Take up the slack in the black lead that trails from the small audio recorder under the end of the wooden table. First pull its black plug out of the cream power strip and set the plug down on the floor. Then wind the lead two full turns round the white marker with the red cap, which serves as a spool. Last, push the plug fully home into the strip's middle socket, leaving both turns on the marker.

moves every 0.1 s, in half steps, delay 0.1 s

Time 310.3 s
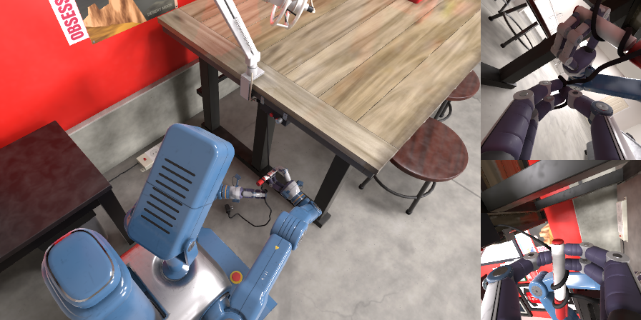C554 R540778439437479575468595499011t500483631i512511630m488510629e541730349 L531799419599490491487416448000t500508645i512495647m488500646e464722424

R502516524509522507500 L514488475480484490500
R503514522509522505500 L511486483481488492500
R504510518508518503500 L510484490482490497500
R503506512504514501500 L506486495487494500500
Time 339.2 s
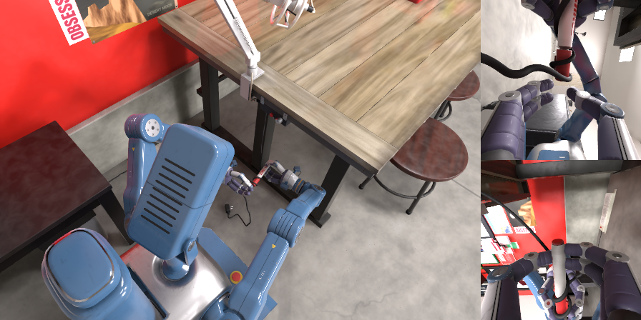C554 R531770438418498557498600500011t500483631i512511630m488511630e538726349 L514769410584502445505400503018t500517643i512482645m488482645e420700425

R498500493 L502502501t500494499i500506499m500505499
R496500495 L503502502t500508503i500496502m500496502
R498502496 L504502505m500496502
R498502496 L504502508
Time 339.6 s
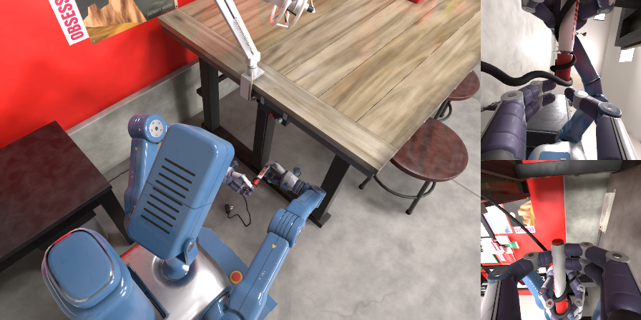C554 R531771438418498557498600500011t500483631i512511630m488510630e538726349 L515770410584502445505400503016t500516644i512484645m488483645e422700425

R498500496 L505500509
L507500511
L506498512i500499500
L504498511
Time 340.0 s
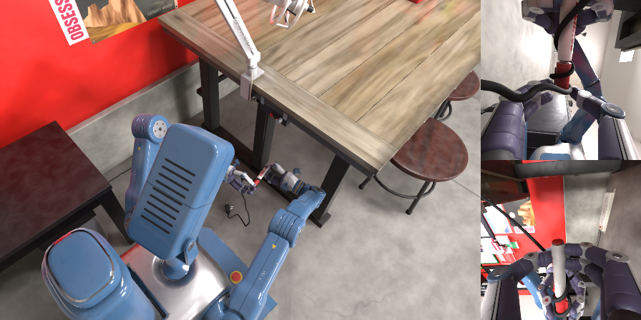C554 R531771438418498557498600500011t500483631i512511630m488510630e538726349 L517770413583502445505400503024t500521645i512480646m488480646e425701425

L502498507
L502498504
L500498503
hold
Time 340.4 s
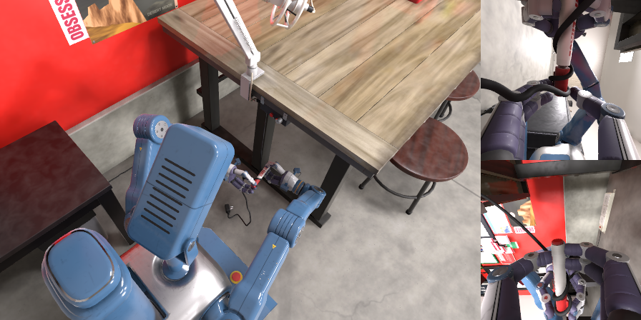C554 R531771438418498557498600500011t500483631i512511630m488511630e538726349 L517770414583502445505400503025t500522645i512479646m488480646e426701425

hold
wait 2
L501498506
L504498508
L505498509
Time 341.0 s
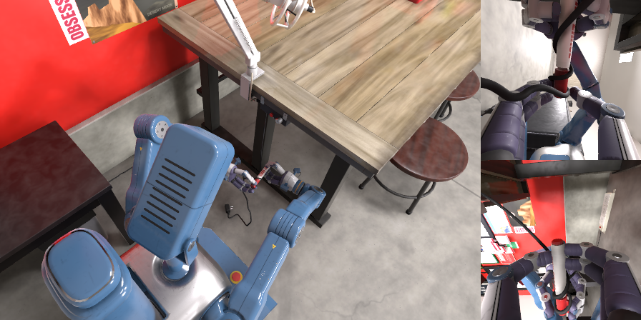C554 R531771438418498557498600500011t500483631i512511630m488511630e538726349 L518770414583502445505400503025t500522645i512479646m488480646e426701425

R496498495 L504498511
hold
hold
Li500501500
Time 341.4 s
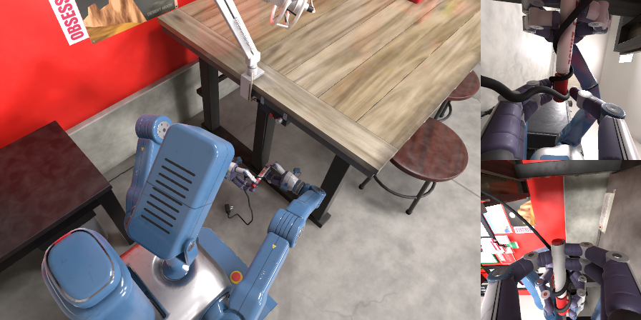C554 R531771438418498557498600500011t500483631i512511630m488511630e538726349 L518770416583502445505400503026t500522645i512479647m488479647e428701425

hold
hold
L499498502
L502498504t500499500
L504498508i500502500
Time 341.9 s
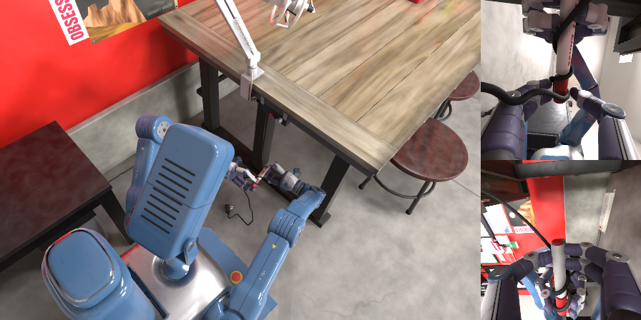C554 R531771437418498557498600500011t500483631i512511630m488511630e538726349 L519770416584502445505400503026t500522645i512479647m488479647e428701425

L505498509
L504498511
hold
Li500502499
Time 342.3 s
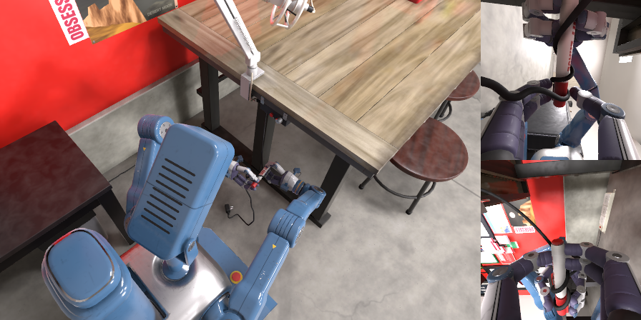C554 R531771437418498557498600500011t500483631i512511630m488511630e538726349 L520770418584502445505400503026t500522646i512479647m488479647e430701425

L500500500t500498500
Lm500502500
hold
hold
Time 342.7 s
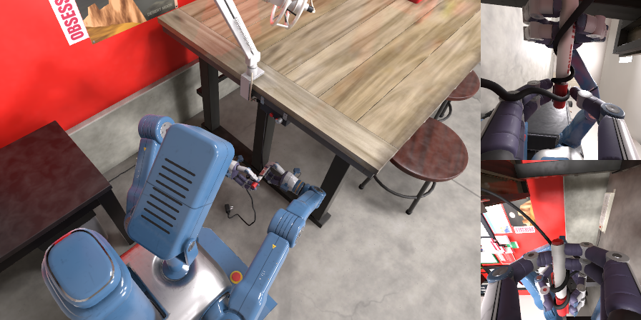C554 R531771437418498557498600500011t500483631i512511630m488511630e538726349 L520770418584502445505400503026t500522646i512480647m488479647e430702425

hold
Lt500498499m500502499
L499498502
L501498506i500501499
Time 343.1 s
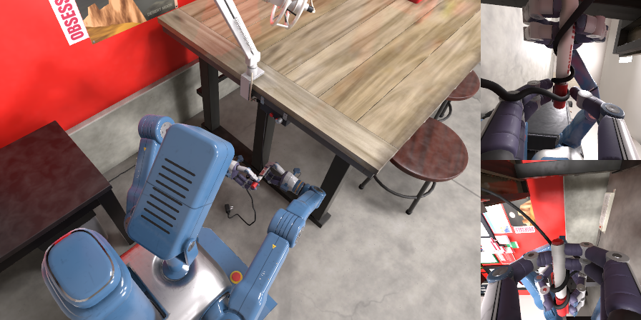C554 R531771437418498557498600500011t500483631i512511630m488511630e538726349 L520770418584502445505400503025t500522646i512480647m488479647e430702425

L504498508
L505498509t500497499
L505498509
L502498507
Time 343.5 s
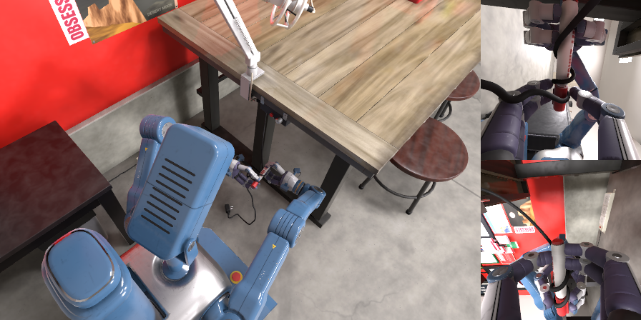C554 R531771438418498557498600500011t500483631i512511630m488511630e538726349 L521770419583502445505400503025t500522645i512480646m488480647e431702425

Li500499500
Li500499500
Li500501500
Li500501500
Lt500498500
L500498503m500501500
L502498507
L504498511
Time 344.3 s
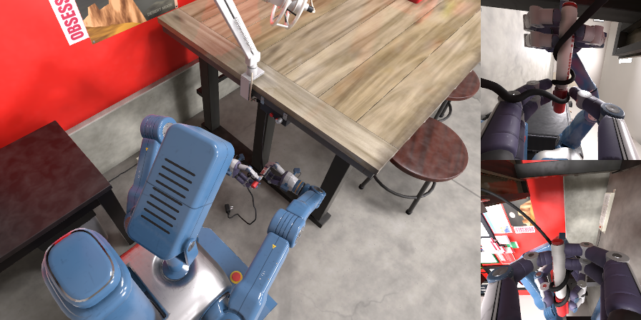C554 R531771437418498557498600500011t500483631i512511630m488511630e538726349 L521770420583502445505400503025t500521646i512479646m488480646e432702425

L504500511
L502500507t500500499i500502500m500499500
Lt500501500i500501500m500499500
Lt500502500
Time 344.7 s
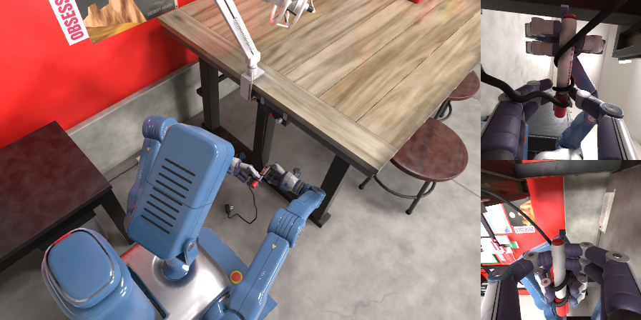C554 R531771437418498557498600500011t500483631i512511630m488511630e538726349 L522771422584502445505400503023t500520645i512480646m488480646e433703426

Li500499500
hold
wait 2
Lt500510500i500490500m500490500
Lt500519500i500482500m500481500
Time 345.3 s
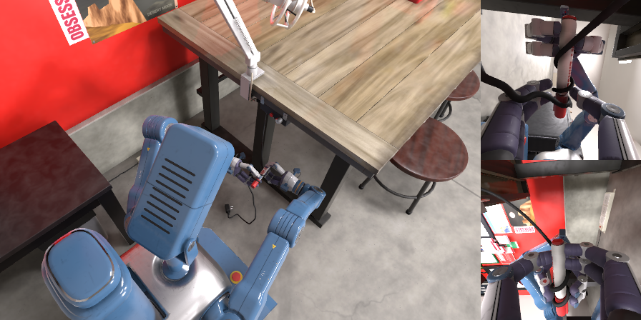C554 R531771437418498557498600500011t500483631i512511630m488511630e538726349 L522771422584502445505400503028t500523645i512478647m488478647e433703426

Lt500517500i500483500m500483500
hold
hold
hold
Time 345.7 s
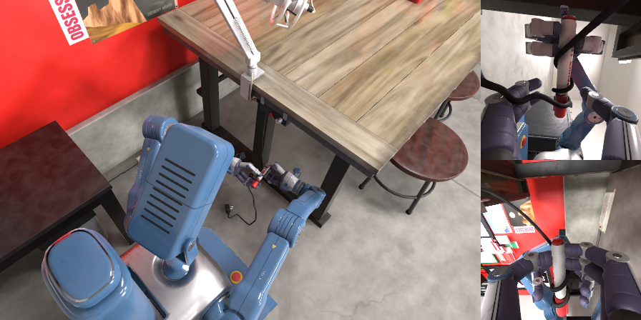C554 R531771437418498557498600500011t500483631i512511630m488511630e538726349 L522771422584502445505400503061t500540645i512461647m488462647e433703426

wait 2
L496498502
L488498503
L474496508
L459496514
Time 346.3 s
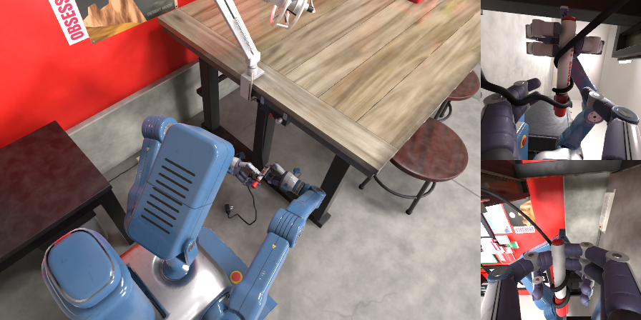C554 R531771437418498557498600500011t500483631i512511630m488511630e538726349 L522771422584502445505400503061t500540645i512461647m488462647e432703426

L444496520
L428494525
L417496529502502501500
L415500528507504501500
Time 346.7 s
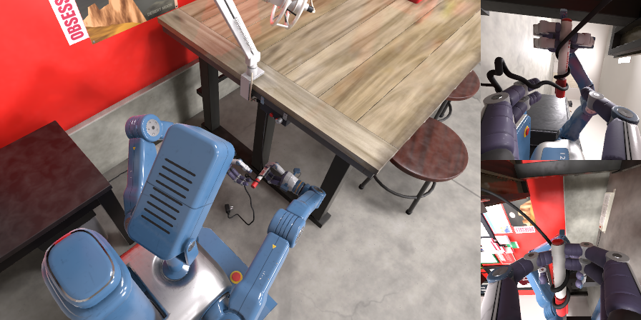C554 R531771437418498557498600500011t500483631i512511630m488511630e538726349 L510770426584502445504400503061t500540645i512461647m488461647e413708430

L423508524513508500500
L450518509522512502500
L470524500527516501500
L479526494530518500500
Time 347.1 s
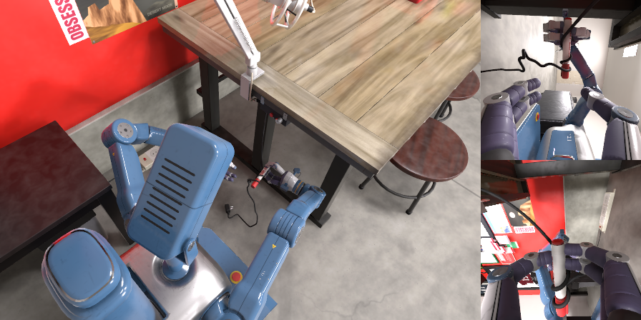C554 R531771437418498557498600500011t500483631i512511630m488511630e538726349 L496772431581507442504400494062t500540645i512461647m488461647e392718431

L482528494530518500500
L482528497530518500500
L482526497528518499500
L484526495527518501500
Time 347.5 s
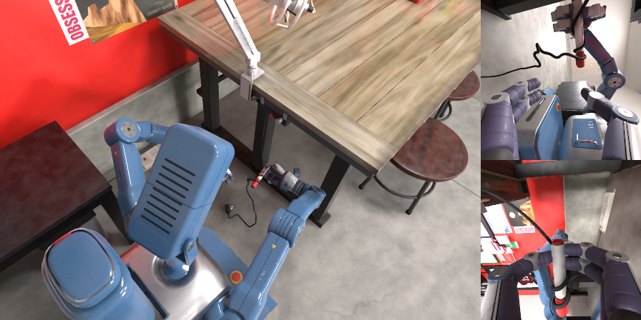C554 R531771437418498557498600500011t500483631i512511630m488511630e538726349 L493779430573521435502404472062t500540645i512461647m488461647e396716432

L484522495524516501500
L485518496520514500500
L487516497516512499500
L490512497513510500500
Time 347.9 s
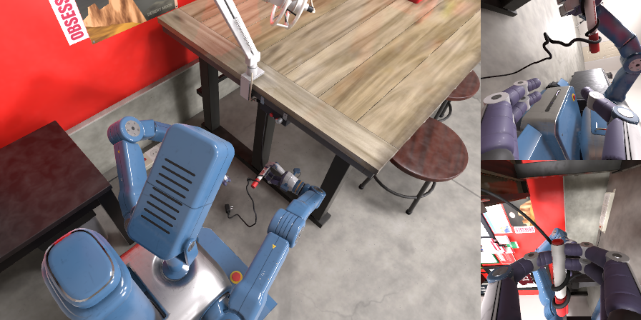C554 R531771437418498557498600500011t500483631i512511630m488511630e538726349 L489785429564534431497411454062t500540645i512461647m488461647e400714432

L494506498510506500500
hold
hold
hold
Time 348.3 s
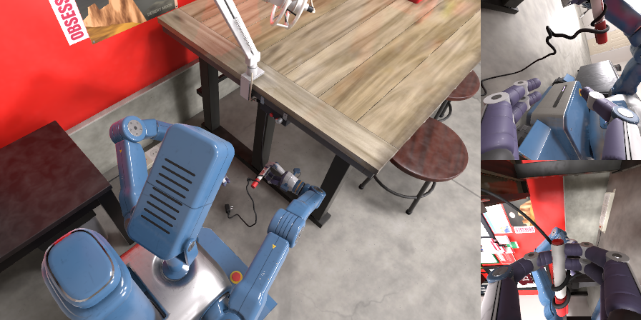C554 R531771437418498557498600500011t500483631i512511630m488511630e538726349 L489787429562537431496414449062t500540645i512461647m488461647e401713432

L496502499504502501500
L494510498512508501500
L494516498518512503500
L493520499522514504500
L493524499526518502500
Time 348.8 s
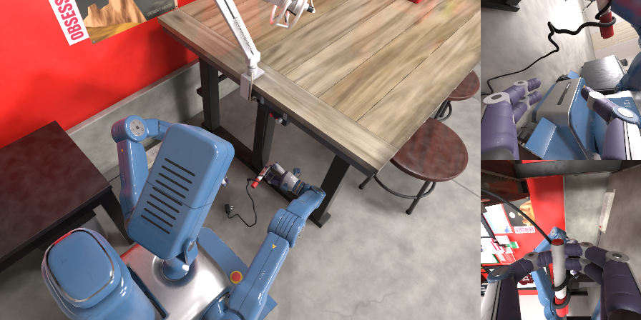C554 R531771437418498557498600500011t500483631i512511630m488511630e538726349 L488790429558543431494418444062t500540645i512461647m488461647e404711431

L493526499528520504500
L492528501528522504500
L490528503529522502500
L490530503529522502500
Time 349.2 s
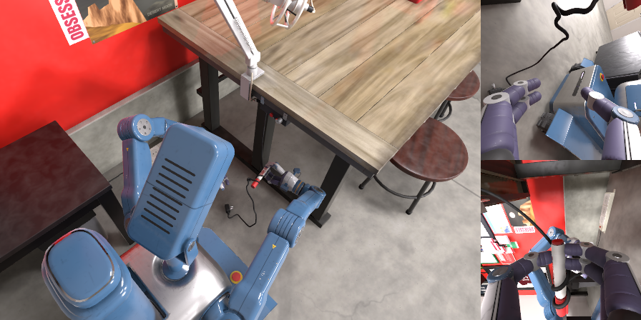C554 R531771437418498557498600500011t500483631i512511630m488511630e538726349 L487796430546558433487430430062t500540645i512461647m488461647e411708430

L492530501527522501500
L492534501527524501500
L490534503527524501500
L489536501527524501500
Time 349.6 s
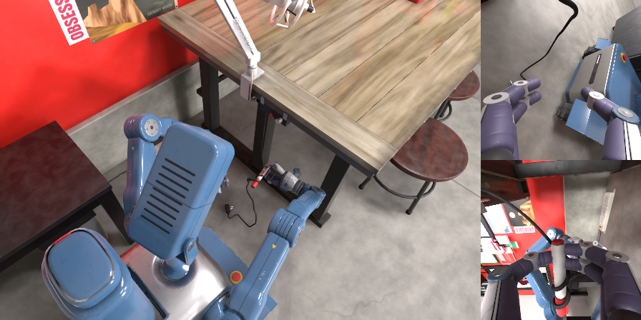C554 R531771437418498557498600500011t500483631i512511630m488511630e538726349 L485803430535571439474445421062t500540645i512461647m488461647e417705429

L490536500527522498500
L490538500527522498500
L490540500526524500500
L488542499527524501500
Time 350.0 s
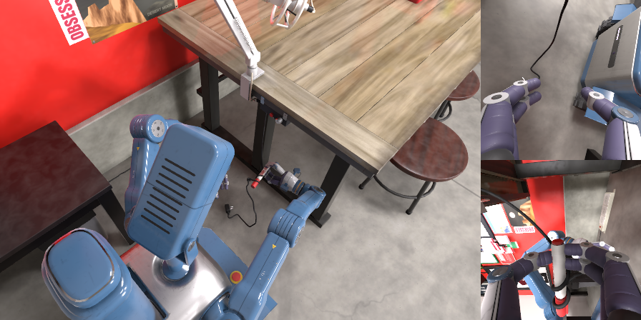C554 R531771437418498557498600500011t500483631i512511630m488511630e538726349 L483813431524583450458463417062t500540645i512461647m488461647e425703427

L490542500527522501500
L490542503527524501500
L492540504526524502500
L492538504526524502500
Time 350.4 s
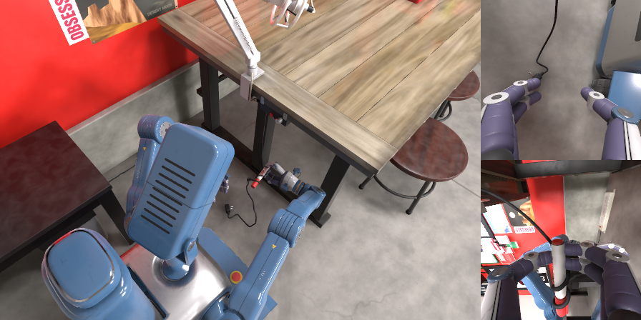C554 R531771437418498557498600500011t500483631i512511630m488511630e538726349 L481823432516592464443479421062t500540645i512461647m488461647e432703426

L495538506526524502500
L497536508525524504500
L501534508524524506500
L504532508524526506500
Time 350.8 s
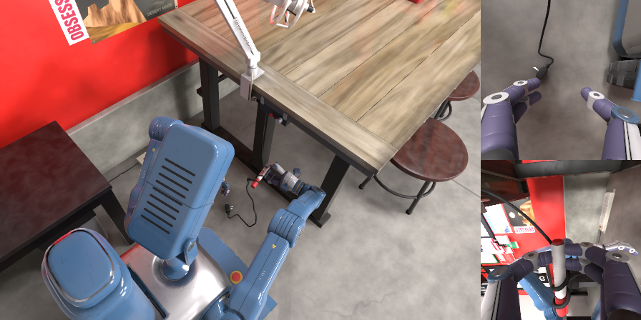C554 R531771437418498557498600500011t500483631i512511630m488511630e538726349 L481832434508597479430490429062t500540645i512461647m488461647e443703423

L505532509525526507500
L511530509522526507500
L515530507521528506500
L519526502519528505500
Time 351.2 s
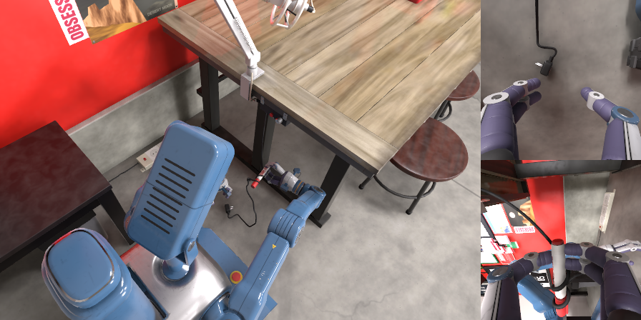C554 R531771437418498557498600500011t500483631i512511630m488511630e538726349 L482838436500600493419496441062t500540645i512461647m488461647e454705419

L518524499516526505500
L518522496515524504500
L518520496512520501500
L514514495507514501500
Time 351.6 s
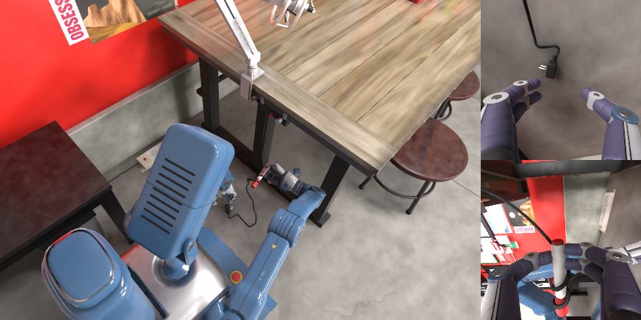C554 R531771437418498557498600500011t500483631i512511630m488511630e538726349 L486844436496600506409499458062t500540645i512461647m488461647e467709412

L510508497504510501500
L504504498
hold
hold
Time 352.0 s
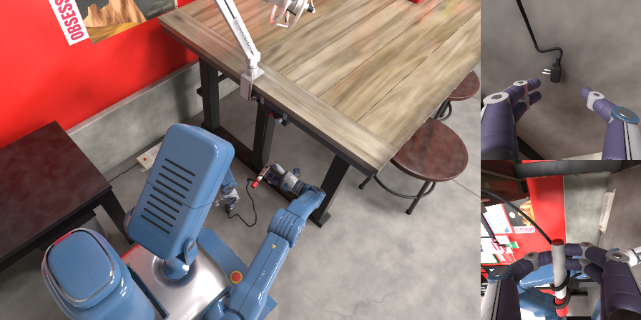C554 R531771437418498557498600500011t500483631i512511630m488511630e538726349 L489847436496599510406500465062t500540645i512461647m488461647e472711409

hold
L500508500504502501500
L504518498506504502500
L510530497509506502500
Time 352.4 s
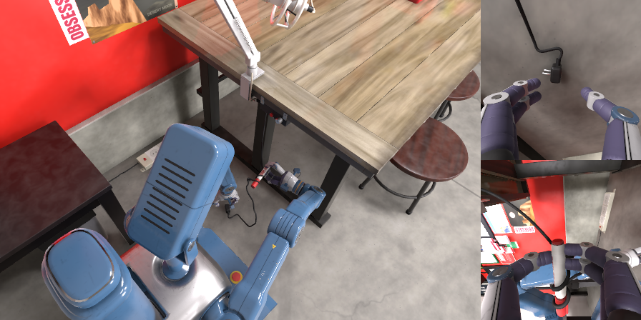C554 R531771437418498557498600500011t500483631i512511630m488511630e538726349 L489848436495599512406500466062t500540645i512461647m488461647e473712409

L511538499510508503500
L508546499510508503500
L504546501509506502500
L499542502
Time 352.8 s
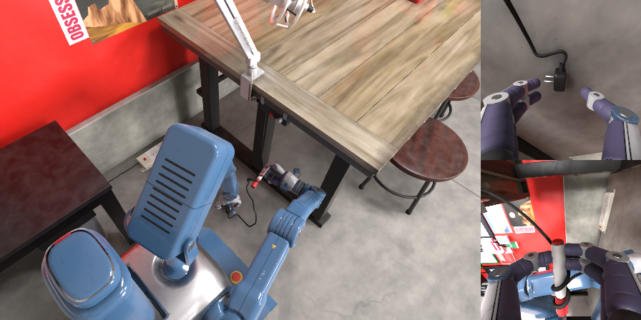C554 R531771437418498557498600500011t500483631i512511630m488511630e538726349 L492856436494598518404499471062t500540645i512461647m488461647e479719406

L496536502
L493526502
L493518502
hold
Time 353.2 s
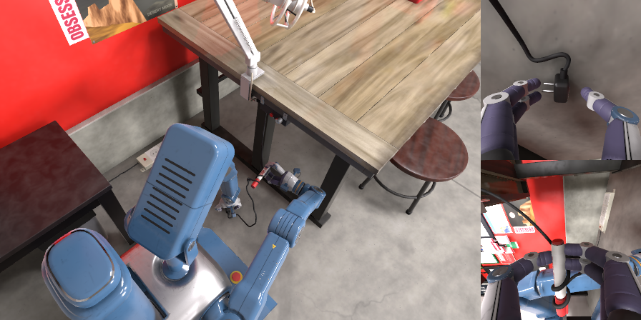C554 R531771437418498557498600500011t500483631i512511630m488511630e538726349 L492863437494598519404499472062t500540645i512461647m488461647e481726408

hold
hold
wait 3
L497500498
L497502498
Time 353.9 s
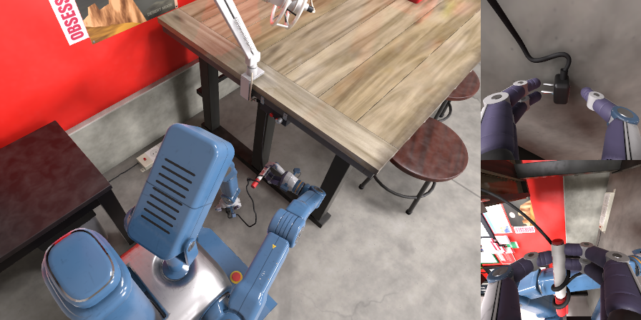C554 R531771437418498557498600500011t500483631i512511630m488511630e538726349 L492864437494598519404500472062t500540645i512461647m488461647e481727409

hold
hold
hold
L496480495
L497458490
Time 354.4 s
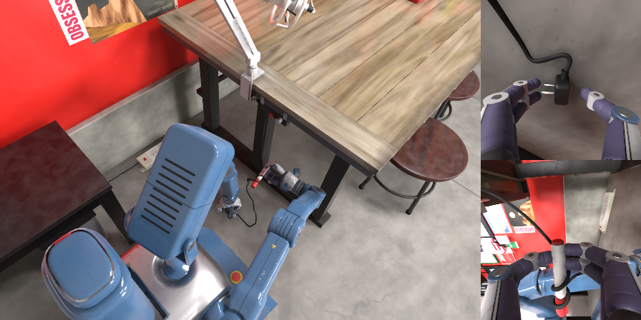C554 R531771437418498557498600500011t500483631i512511630m488511630e538726349 L492864437494598519404499472062t500540645i512461647m488461647e481726408

L499438489500498500500
L499432489498492499500
L493452499494480495500
L486478512489470494500
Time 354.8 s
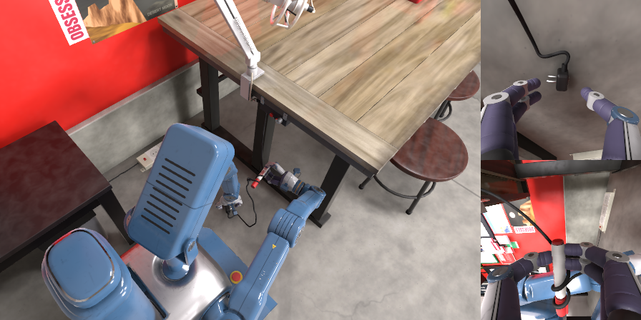C554 R531771437418498557498600500011t500483631i512511630m488511630e538726349 L493852435494598519405500469062t500540645i512461647m488461647e480717403

L484492518486464495500
L487492517486462492500
L487494513485464491500
L487494510483466492500
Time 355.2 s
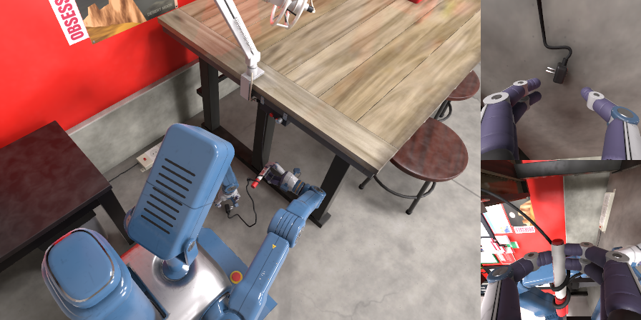C554 R531771437418498557498600500011t500483631i512511630m488511630e538726349 L490849438496600507417501444062t500540645i512461647m488461647e470714414

L489492507483466492500
L492492507483466489500
L494492505483466489500
L495494504483468489500
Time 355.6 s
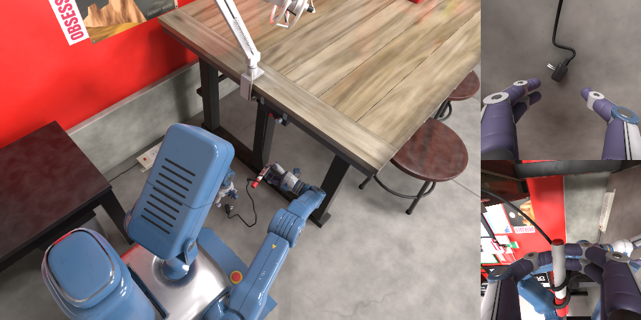C554 R531771437418498557498600500011t500483631i512511630m488511630e538726349 L489848439502600496431498427062t500540645i512461647m488461647e463714420

L498492503481468488500
L499492502481468488500
R498500503500502500500 L500492503481468488500
R498504509 L499492502481468488500
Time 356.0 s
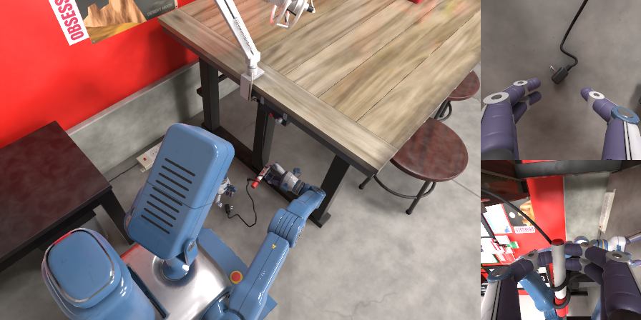C554 R531771437418498557498600500011t500483631i512511630m488511630e538726349 L488847440513598484451492413062t500540645i512461647m488461647e453715427

R499508512501504498500 L499492502483468487500
R498510516501506498500 L500490503481468485500
R495512519500508500500 L500490503480468487500
R496516522500508500500 L500490503481466488500
